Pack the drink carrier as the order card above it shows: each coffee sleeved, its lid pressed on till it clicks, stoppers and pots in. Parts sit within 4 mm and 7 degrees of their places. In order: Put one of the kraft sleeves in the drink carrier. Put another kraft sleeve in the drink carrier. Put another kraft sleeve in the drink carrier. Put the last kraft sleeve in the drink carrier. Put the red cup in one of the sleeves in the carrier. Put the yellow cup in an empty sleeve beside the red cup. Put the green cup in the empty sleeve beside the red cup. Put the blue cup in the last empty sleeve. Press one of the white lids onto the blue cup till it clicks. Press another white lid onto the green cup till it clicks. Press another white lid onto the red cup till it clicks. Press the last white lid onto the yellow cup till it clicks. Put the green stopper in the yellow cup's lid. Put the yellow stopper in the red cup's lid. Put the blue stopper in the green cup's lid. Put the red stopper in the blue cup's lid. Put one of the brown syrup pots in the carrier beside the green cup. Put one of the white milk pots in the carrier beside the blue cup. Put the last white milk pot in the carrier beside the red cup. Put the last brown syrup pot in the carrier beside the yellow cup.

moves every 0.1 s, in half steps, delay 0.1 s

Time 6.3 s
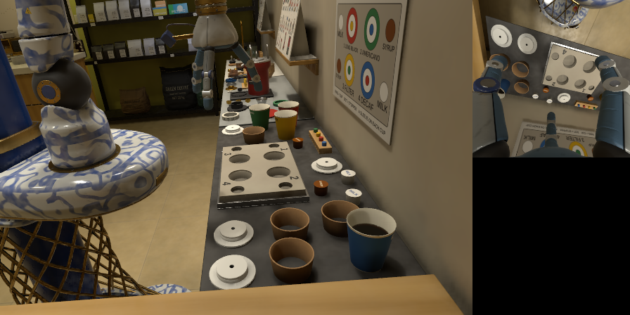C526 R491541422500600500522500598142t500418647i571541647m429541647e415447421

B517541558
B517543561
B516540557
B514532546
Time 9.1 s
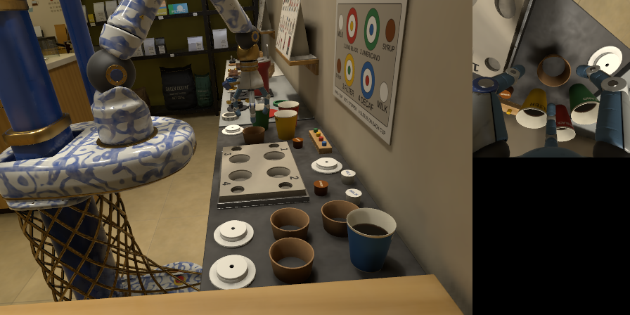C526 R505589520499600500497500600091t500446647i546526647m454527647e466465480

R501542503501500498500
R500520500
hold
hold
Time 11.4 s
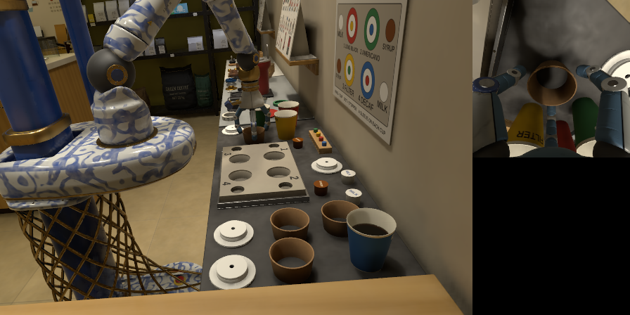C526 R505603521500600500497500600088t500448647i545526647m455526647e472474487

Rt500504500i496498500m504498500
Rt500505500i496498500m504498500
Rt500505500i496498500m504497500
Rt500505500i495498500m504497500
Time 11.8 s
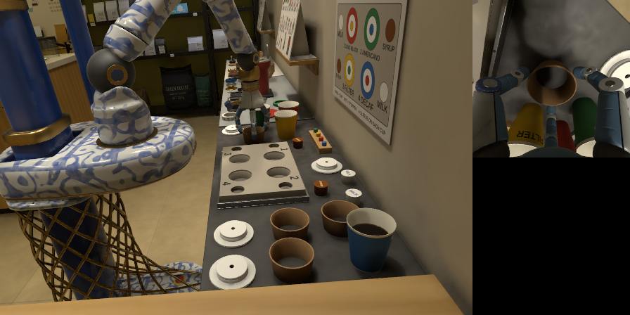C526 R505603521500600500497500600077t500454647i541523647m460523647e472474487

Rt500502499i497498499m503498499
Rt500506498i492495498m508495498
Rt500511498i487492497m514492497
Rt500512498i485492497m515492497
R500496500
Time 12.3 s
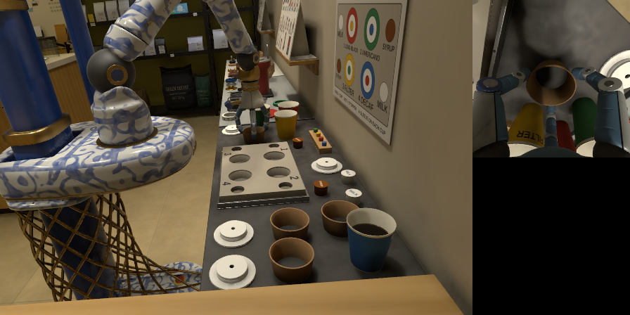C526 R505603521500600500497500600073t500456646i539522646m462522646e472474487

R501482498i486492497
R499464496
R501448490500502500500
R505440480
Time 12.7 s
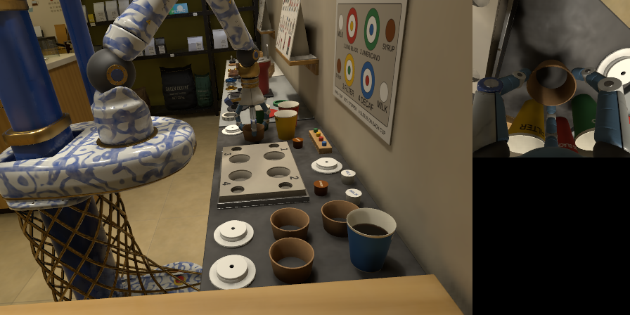C526 R505599520500600500497500600072t500456646i538522646m462522646e471472485

R507456469500504500500
R510476459500508500500
R517490440499512502500
R522498419499516502500
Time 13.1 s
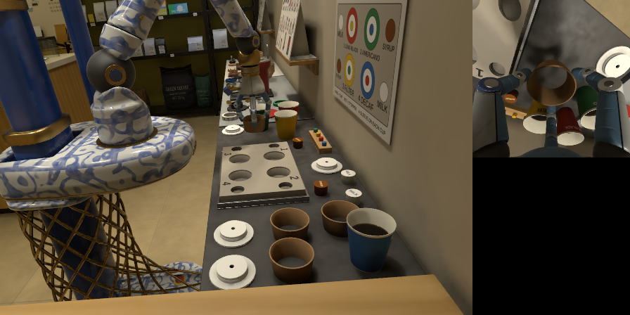C526 R507589514501600500501500600072t500456646i538522646m462522646e467465478

R525500405500522500500
R525500399500524500500
R525500399498524499500
R525502399497524501500e506496466
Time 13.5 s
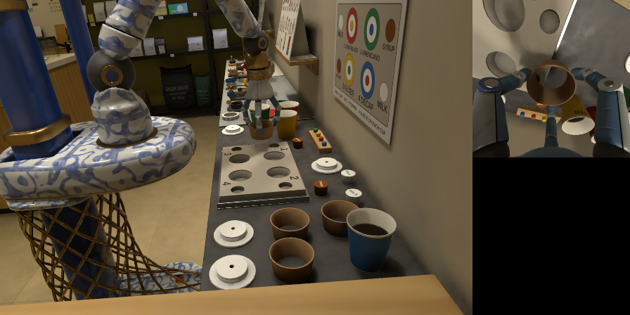C526 R513589494500600501516499599072t500456646i538522646m462522646e468463468

R525506407499520502500e511502468
R520510420500514500500
R513512445498510499500
R506514470
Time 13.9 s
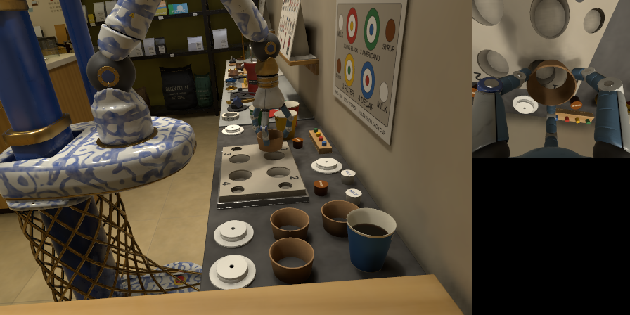C526 R518591473500600501531500595072t500456646i538522646m462522646e471463460

R504508489
R501502496
hold
hold
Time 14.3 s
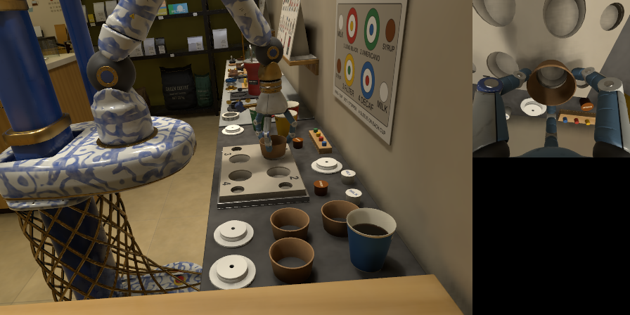C526 R519593469500600500533500594072t500456646i538522646m462522646e472464459

hold
hold
hold
R499498502
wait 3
R501504503
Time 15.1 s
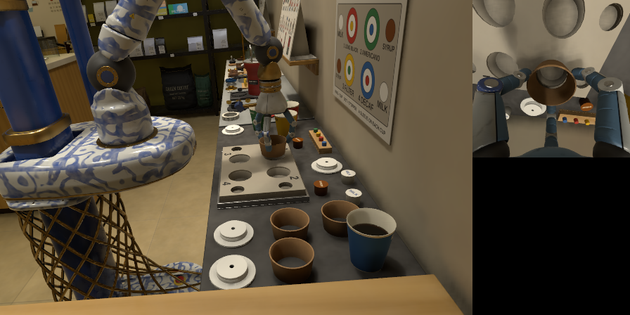C526 R519592469500600500533500594072t500456646i538522646m462522646e472464459

R503508503
R503510503
R501510503
hold
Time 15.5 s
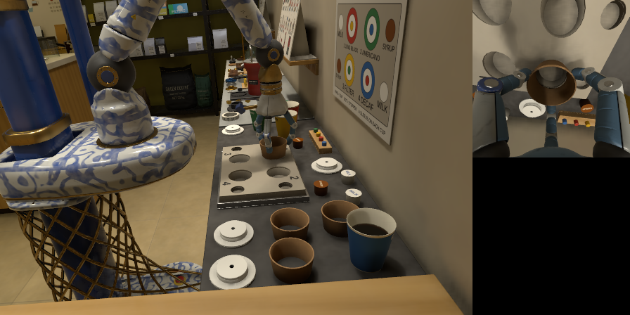C526 R519594470500600500533500594072t500456646i538522646m462522646e473465460

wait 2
Rt500505499i493496499m507496499
Rt500501500i500500501m500500501
Rt500499500i501500500m499500500
R500498500t500498500i501501500m499501500
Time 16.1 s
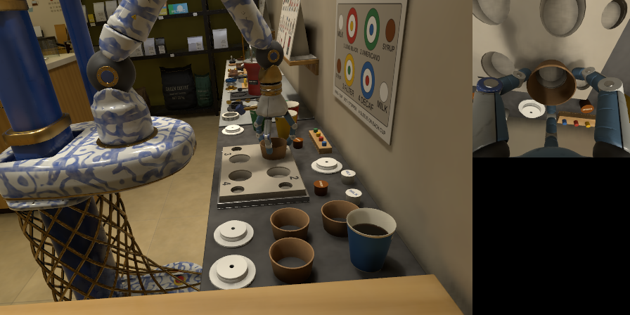C526 R519595470500600500533500594074t500456646i540523647m461523647e474466460

Rt500498500i501501500m499501500
R500494500t500497500i502501500m498501500
R500480500t500492500i507504500m493504500
R501466498t500493500i506503500m494503500
R502462494
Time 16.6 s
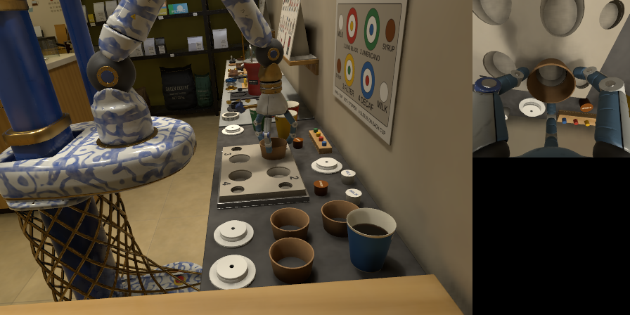C526 R520592470500600500533500594081t500451647i542524647m459524647e472464459

R505464485i501501500
R514474460502502501500
R523484436
R529496417500502500500
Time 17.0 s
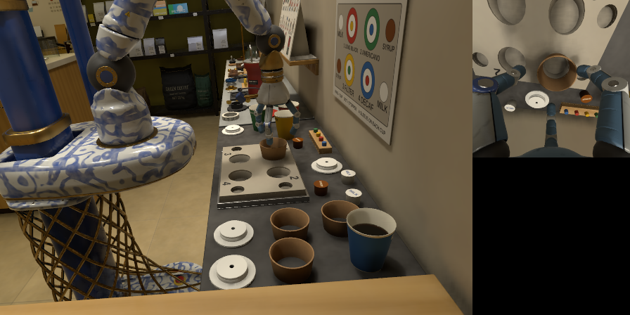C526 R521585466500600500534500594090t500447647i546527647m454526647e468461456

R533504406498504499500
R535508400500506500500
R536510398500504500500
R534512398498504499500
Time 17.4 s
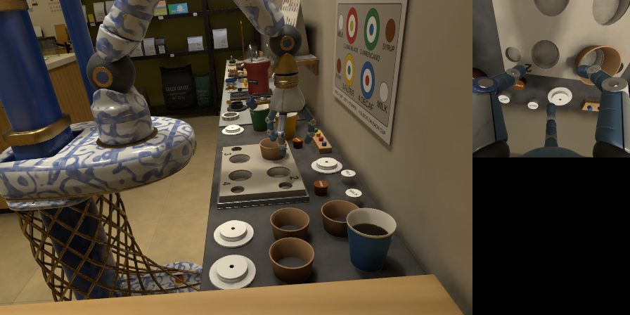C526 R529585446500600501536499593090t500446647i546527647m454526647e473464447

R534514399498506499500
R535516400
R535516400499504497500
R535516400499506497500
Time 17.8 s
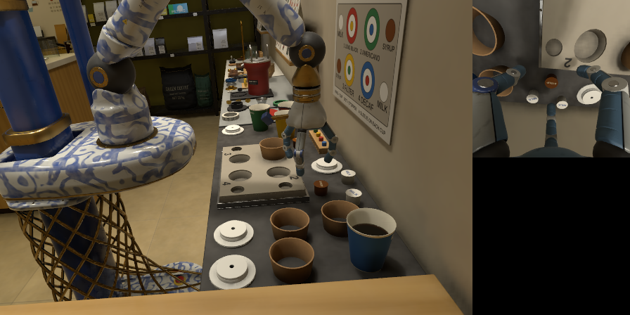C526 R537588423499600501539500592090t500446647i546527647m454526647e479471436

R535516402
R532518410498502499500
R528520421498504499500
R521522448
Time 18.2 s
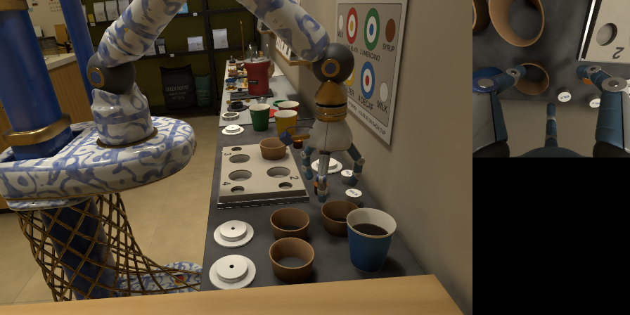C526 R545592401500600500542500591090t500446647i546527647m454526647e484481424

R512520472
R504510489
hold
hold
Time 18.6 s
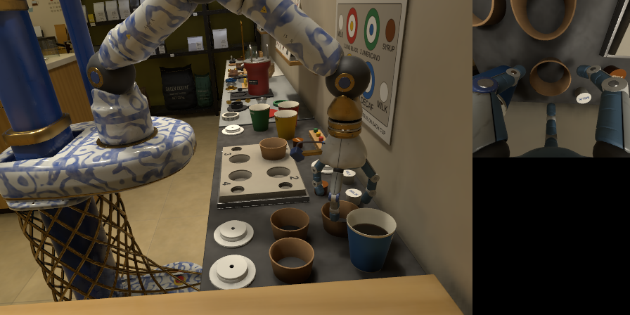C526 R548596393500600500543500590090t500446647i546527647m454526647e487487420

hold
hold
R503510499
R505520498
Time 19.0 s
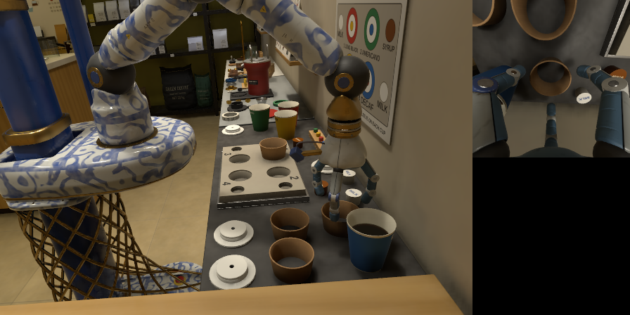C526 R548596393500600500543500590090t500446647i546527647m454526647e487487420

R503524499
R500524500
R500520500
R500514500e507508505
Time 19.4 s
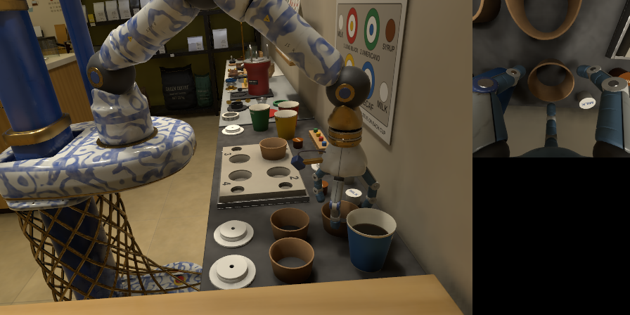C526 R548601393500600500543500590090t500446647i546527647m454526647e488490419

hold
hold
hold
Rt500505500i496497500m504498500
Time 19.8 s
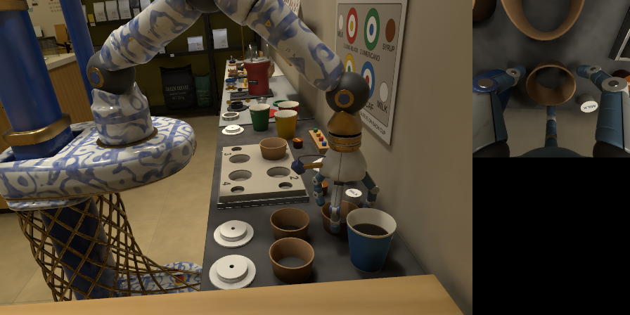C526 R548603393500600500543500590090t500446647i546527647m454526647e489491420

hold
Rt500505500m504498500
Rt500505500i496498500m504498500
Rt500505500i496498500m504497500
Rt500505500i496498500m504497500
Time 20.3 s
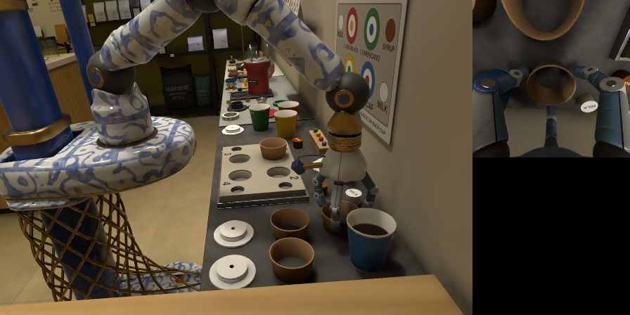C526 R548603393500600500543500590081t500452647i542524647m458524647e489491420

Rt500505500i496498500m504497500
Rt500502500m503499500
Rt500506499i492495499m508495499
Rt500510498i486492497m514492497
R499492504t500511498i485491497m515491497
R495476509t500511498
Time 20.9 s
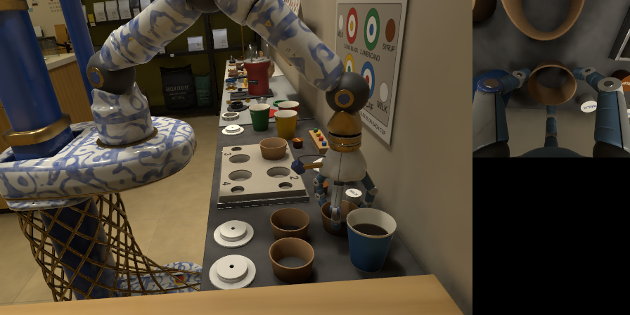C526 R548603393500600500543500590073t500456647i539522647m461522647e489491420

R484464526
R472456549
R462456571
R455464584502500501500
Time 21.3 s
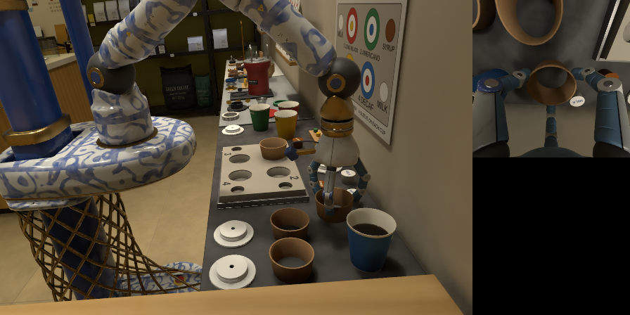C526 R545596399501600500543500590072t500456646i538522647m462522647e485483424

R453474590
R450484593
R449492596
R449496596
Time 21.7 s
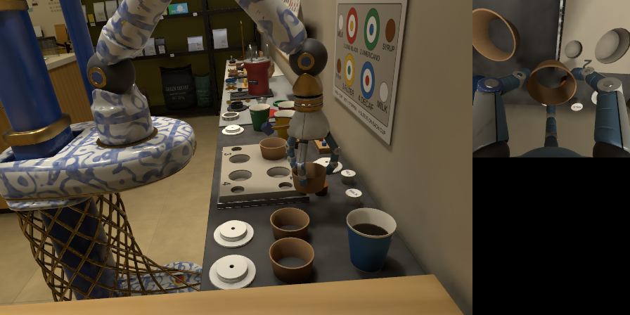C526 R534590419501600500543500590072t500456646i538522647m462522647e478470434

R451500591
R456504582
R467510563
R480514538
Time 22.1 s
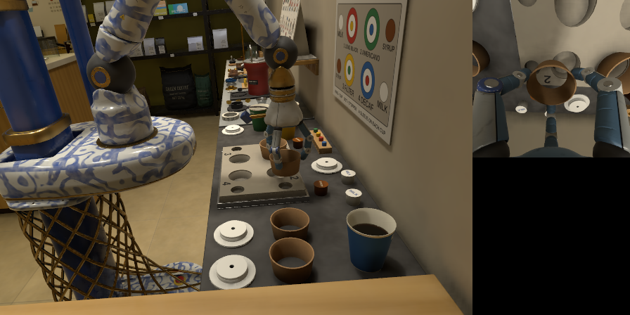C526 R523590439501600500543500590072t500456646i538522647m462522647e472464444

R490512518
R495506507
hold
hold
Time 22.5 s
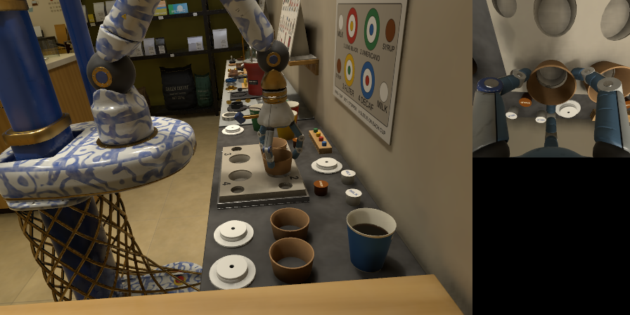C526 R520592444500600500543500590072t500456646i538522647m462522647e472464446

hold
hold
R501504498
R501508498
R501510498
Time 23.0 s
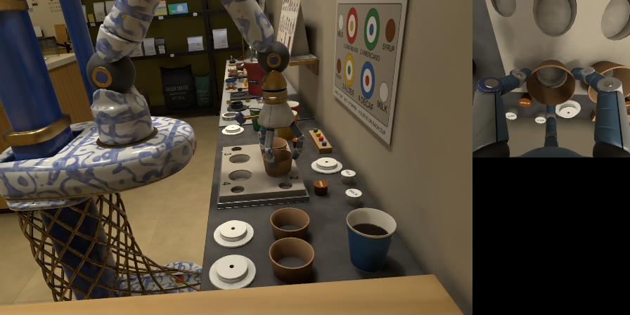C526 R520593444500600500543500590072t500456646i538522647m462522647e473464446

R500508500
R500504500
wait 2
Rt500508499i490494498m511494498
Rt500503500i497498500m504498500
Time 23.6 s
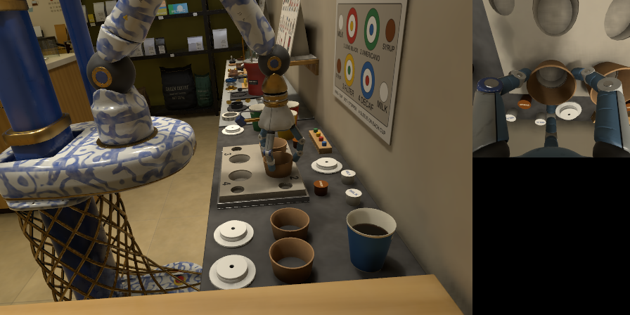C526 R520595444500600500543500590073t500456647i539522647m462522647e474465446

R500498500t500499500i501500500m499500500
Rt500499500i501501500m499501500
R500498500t500498500i501501500m498501500
R500496500t500498500i502501500m498501500
R500482500t500494500i505503500m495503500
R500466500t500493500i506504500m494504500
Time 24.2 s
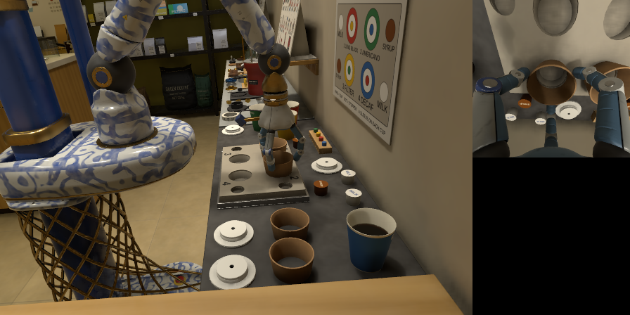C526 R520593444500600500543500590078t500453647i541523647m459523647e473465446

R500462494
R500466483500502500500
R501474462500506500500
R501484439499508502500
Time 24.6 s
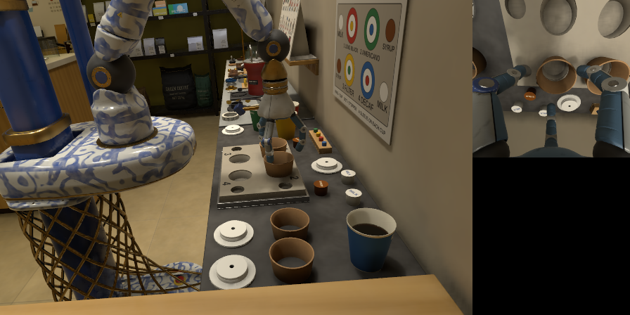C526 R520586441501600500544500590091t500447647i546527647m454527647e468461446

R500496415499512502500
R501506403500518500500
R498512397500520500500e513516462
R498516397500520500500
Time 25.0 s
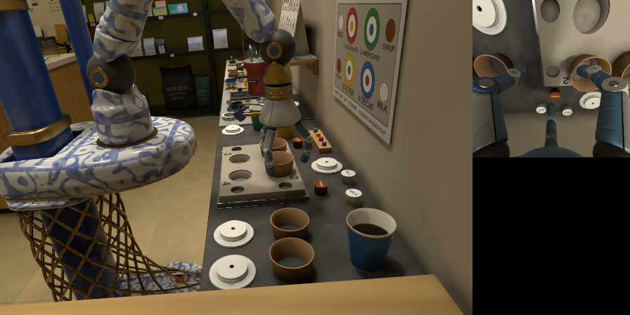C526 R521585422500600501554500584091t500447647i546527647m453527647e468462438

R500522398498518499500
R501526401498518499500
R500528409498516499500
R498528421498512499500
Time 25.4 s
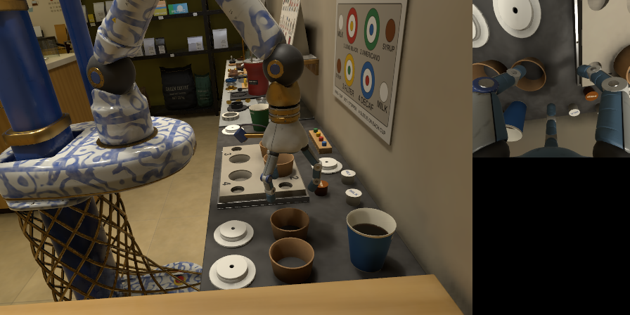C526 R521591399500600501565500576091t500447647i546527647m453527647e472468428

R499526444
R500522470498504499500
R501512490
hold
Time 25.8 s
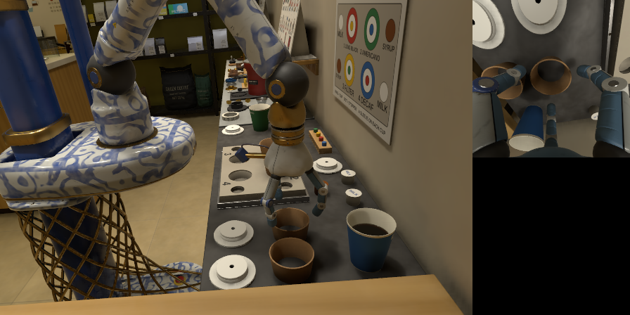C526 R521596389499600500569500572091t500447647i546527647m453527647e475474420

R500500500
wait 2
R500510500
R500520500
R500524500
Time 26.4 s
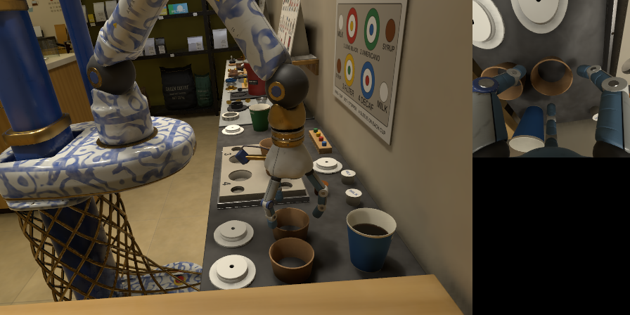C526 R521597389500600500569500572091t500447647i546527647m453527647e476474420

R500524500
R500518500
R500512500
hold
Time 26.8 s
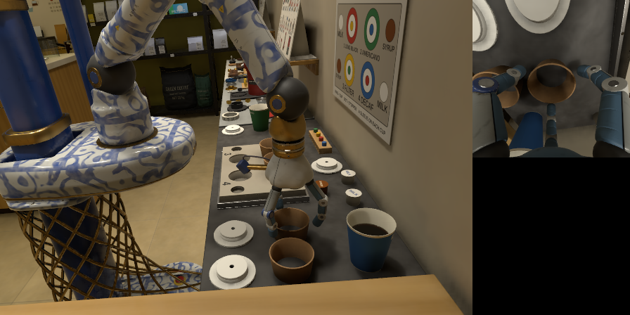C526 R521602389500600500569500572091t500447647i546527647m453527647e478477419

hold
hold
Rt500505500i496498500m504498500
hold
Rt500505500i496498500m504498500
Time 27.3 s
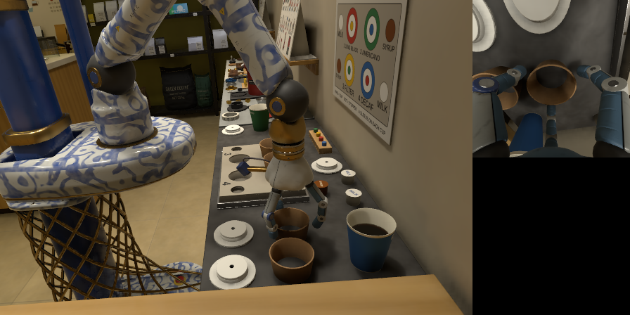C526 R521603389500600500569500572088t500449647i545526647m455526647e479478418

Rt500505500i496497500m504498500
Rt500505500i496497500m504497500
Rt500505500i496497500m504497500
Rt500505500i496498500m504497500
